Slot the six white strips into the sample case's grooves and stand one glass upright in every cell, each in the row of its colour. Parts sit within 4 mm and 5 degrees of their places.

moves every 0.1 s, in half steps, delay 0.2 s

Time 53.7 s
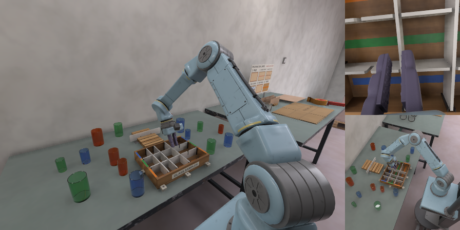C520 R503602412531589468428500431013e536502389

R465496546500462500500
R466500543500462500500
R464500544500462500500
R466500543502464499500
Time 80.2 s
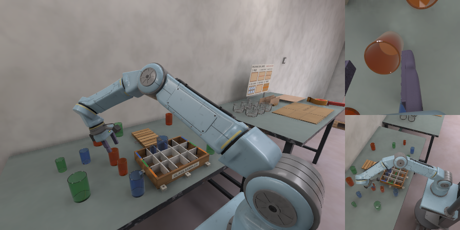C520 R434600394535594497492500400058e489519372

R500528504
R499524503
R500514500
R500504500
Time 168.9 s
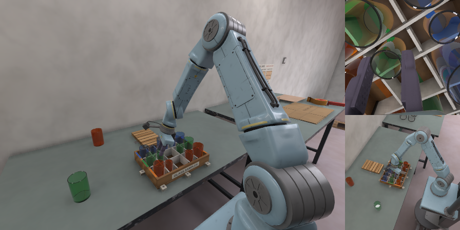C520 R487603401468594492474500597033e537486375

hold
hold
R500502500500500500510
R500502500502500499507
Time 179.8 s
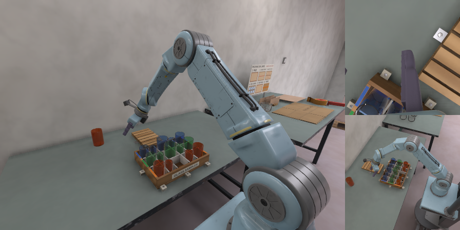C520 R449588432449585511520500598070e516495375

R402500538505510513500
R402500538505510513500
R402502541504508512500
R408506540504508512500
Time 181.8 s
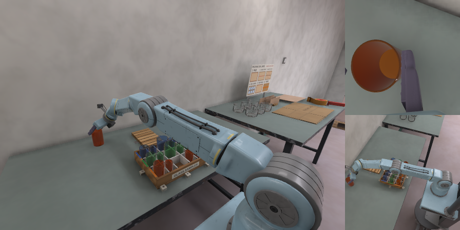C520 R397599450434571524534499594070e485545380

hold
R500500500
R502500499500500500460
R500500500500500500460
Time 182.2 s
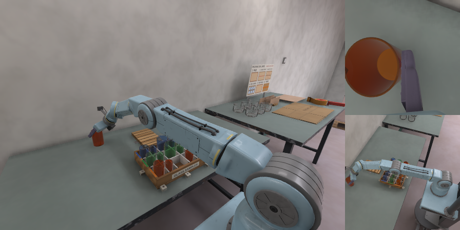C520 R397602450434571524534499594070e485547380

R500500500500500500460
R500500500500500500460
R500502500500500500490
R500502500500500500490
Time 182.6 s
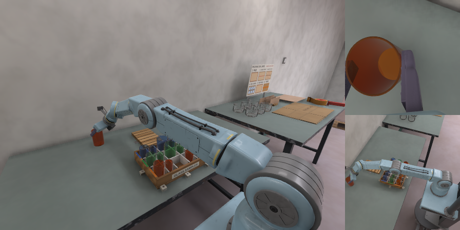C520 R397602450434571524534499594056e485547380

R500500500500500500490
R500486500
R502466499
R507436496500498500500
R512416493500496500500
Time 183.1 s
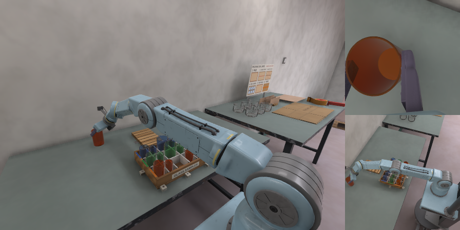C520 R397602450434571524534499594056e485546380

R525412487500496500500
R537420480500496500500
R550432476500494500500
R561444470500494500500
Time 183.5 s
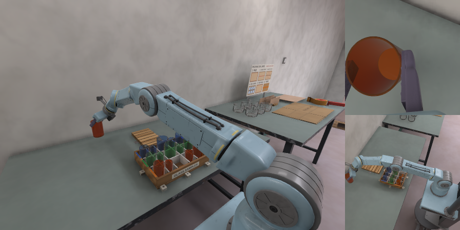C520 R400585449434571523532499595056e488531378

R575458462498494501500e570398492
R587468459498494501500e583406495
R591482459499494498500e586420495
R595492452499494498500e588428496
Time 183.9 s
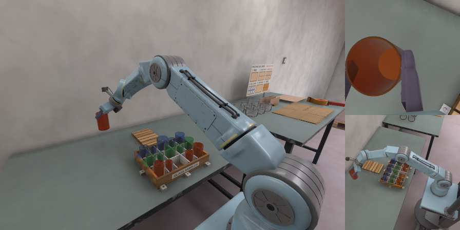C520 R414573442433571521528499596056e500508375

R595498452500492500500e587440497
R595500457500492500500e589450498
R596500458500494500500e589458498
R597500458498494501500
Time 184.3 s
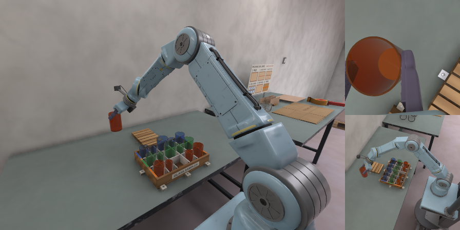C520 R434571432432571517524499597056e519492374

R597500456498494501500
R599500457500494500500
R596500458500494500500
R594502459500494500500
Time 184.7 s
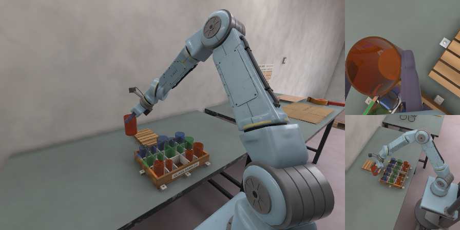C520 R456571423431571514519499598056e539483372

R597502458498494501500
R597502458498494501500
R597502458500494500500e570482465
R598504459500494500500e564482462
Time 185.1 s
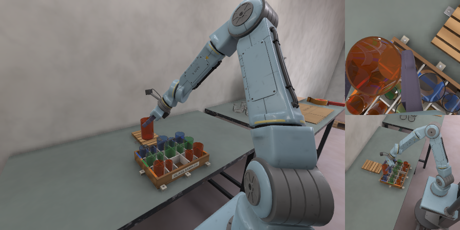C520 R474571414431571511515499599056e556478367

R597506460e556484461
R590510461498496501500e551486464
R574514468e540494477
R551516480500496500500e531502490
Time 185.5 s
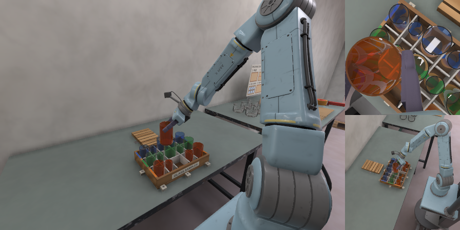C520 R495571404430571508511499599056e570473359

R523512492
hold
R501500502
hold
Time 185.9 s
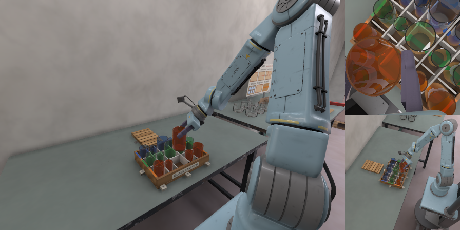C520 R509574398430571506508499600056e577473355

R501500502
R500510500
R502524499497502499500
R503540501
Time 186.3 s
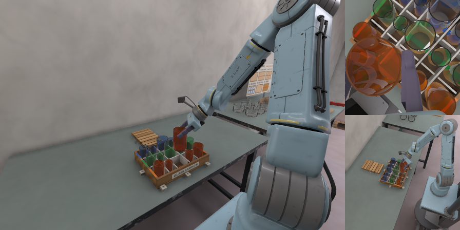C520 R509574398430571506508499600056e577473356

R501550502
R500552500
R500550500
R501542502e544552545
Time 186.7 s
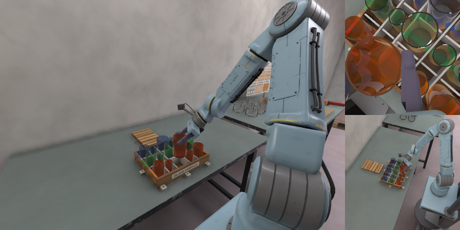C520 R510584398431572506509501600056e581479363

R501534502e545550537
R501536502501500502500e549558537
R500542500
R504540503
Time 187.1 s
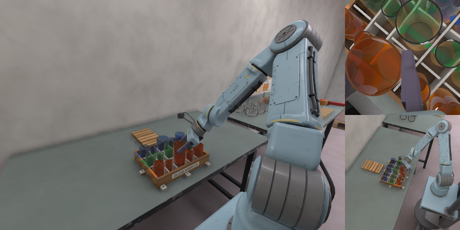C520 R509593398430571505508501600056e590490374

R504524503
R501512502
hold
hold
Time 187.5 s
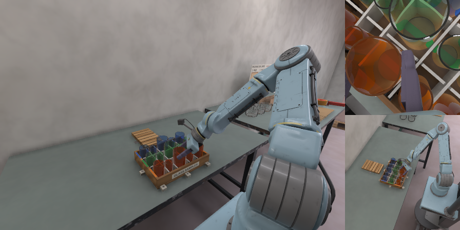C520 R509600397430571505508501600056e601505381

R503500501502502499510
R503500501502502499508
R503498501500500500500
hold
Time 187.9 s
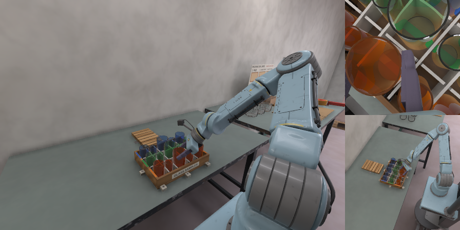C520 R510601398430571506509501600058e605509381

hold
R500486500
R498468501e425408470
R497444499e411386447
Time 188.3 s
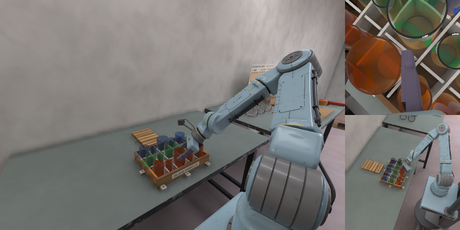C520 R510600398430571505509501600064e604508381

R499426498499498498500e425394431
R503416496e431402417
R502408495e433410404
R506414481
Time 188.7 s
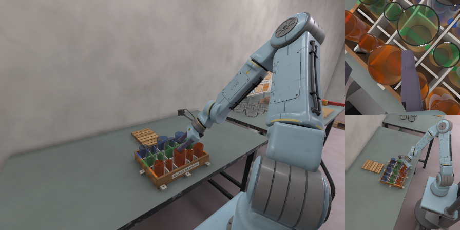C520 R510586398430572505508501600064e588486370

R515430465500500500508
R526458446
R532484431
R529502439
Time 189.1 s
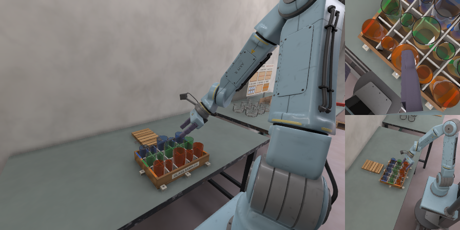C520 R512569393431572506509500600070e576469349

R520510457
R509510479
R504504491
hold
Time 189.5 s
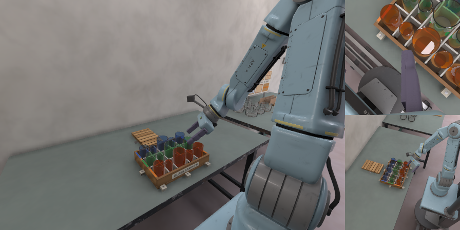C520 R517569381430571506509500600072e573465337

hold
R499502503
R497510511499502498500
R493520522499504494500
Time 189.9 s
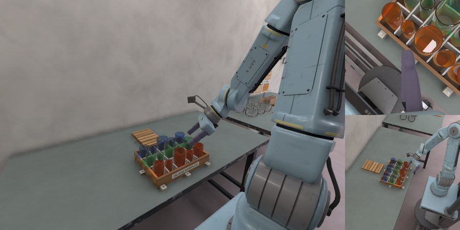C520 R518569381430571506509500600072e574464337

R487538539500510487500
R481554553499518480500
R479566563496522475500
R481570562495522473500
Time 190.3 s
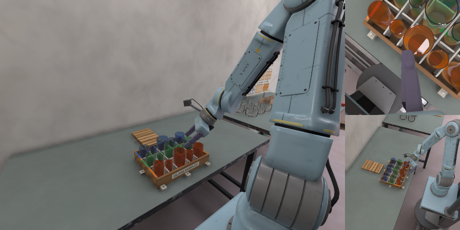C520 R516576387436576509514500599072e575467344

R485560549496518480500
R489544531498512488500
R497522515499506494500
hold
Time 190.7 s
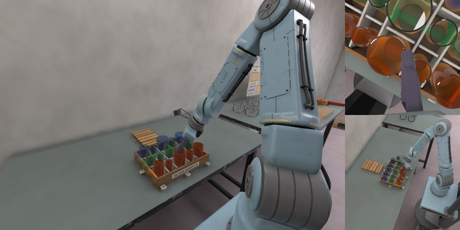C520 R512589399451586514528500596072e569475361

R500500500
hold
R500502500
R502512499
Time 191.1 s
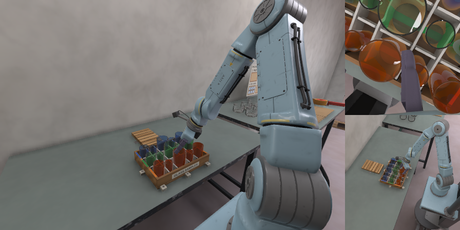C520 R512591400453587515529500596072e568476364

R503524496500502500500
R503528496
R501526497
R499526498
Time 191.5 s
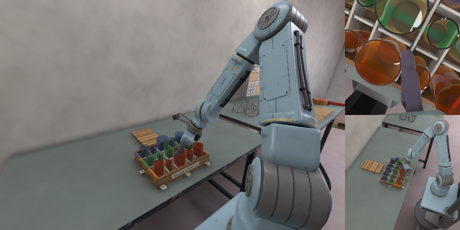C520 R512595399453587515530500595072e573480369

R499522498
R499512498
R500504500
hold
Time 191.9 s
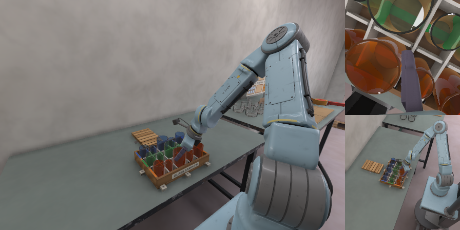C520 R512600398453587515530500596072e585491377

R500500500500500500460
R500500500500500500460
R500500500500500500460
R500500500500500500460
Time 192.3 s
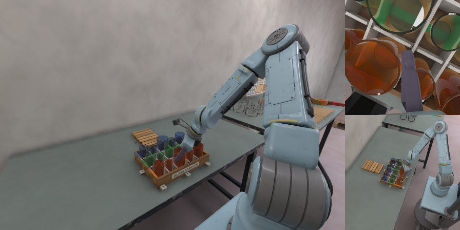C520 R512600398453587515530500595066e586492377

R501500502502500499490
R501500502502500499490
R501500502500500500490
hold
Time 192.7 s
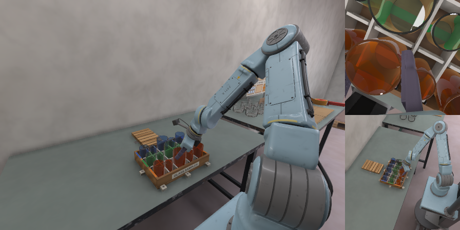C520 R512600398453587515530500595057e586492377

hold
hold
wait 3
R502496499
R500492496
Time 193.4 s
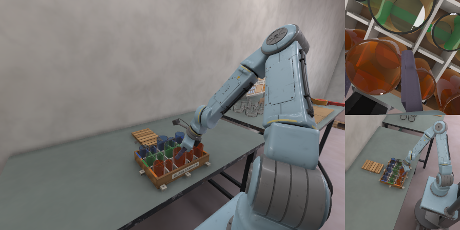C520 R512600398453587514530500595057e586492377

R502498495
R500506496
R499506498
hold
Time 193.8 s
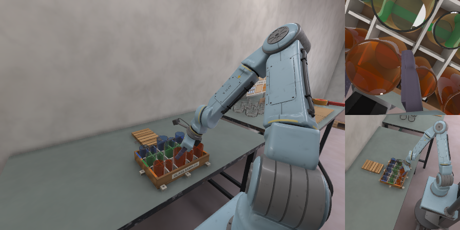C520 R512600398453587515530500595057e586492377

hold
R499498498
R499494498
R499496498
R499504498
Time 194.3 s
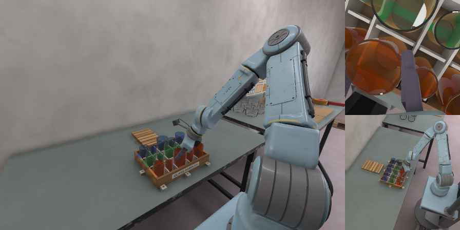C520 R512600397453587515530500595057e587493377

hold
hold
hold
hold
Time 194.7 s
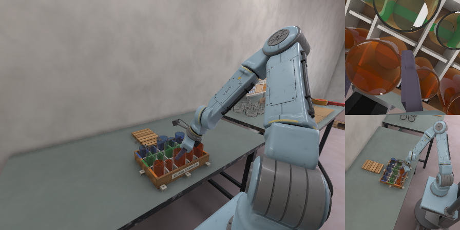C520 R512600397453587515530500595057e587493378

R500500500500500500510
R500500500500500500507
hold
hold
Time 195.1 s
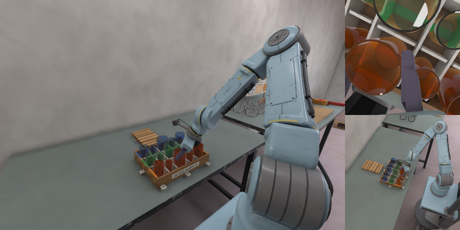C520 R512600397453587515530500595060e587493378

R500498500
R500484500
R500470500
R500458500
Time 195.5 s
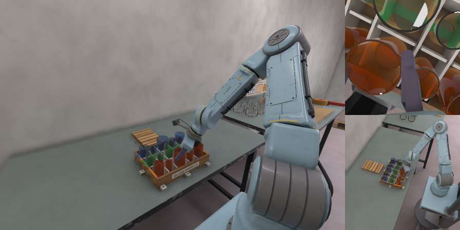C520 R512600397453587515530500595064e587493378

R500454500e393412421
R497450499e403428420
R500442500e425442418
R504424498499500498500e439446406
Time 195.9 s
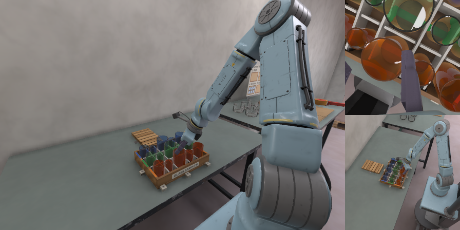C520 R512590397453587515530500595064e571477365

R503412489
R511422474
R522444457500500500508
R529472439
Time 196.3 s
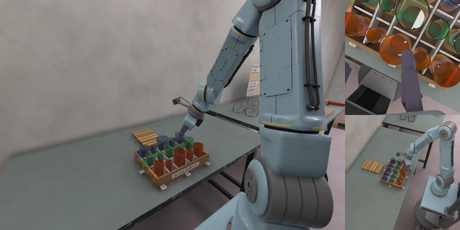C520 R512573396453587515530499595064e558465344

R530494437
R523508449
R514510470
R507508487
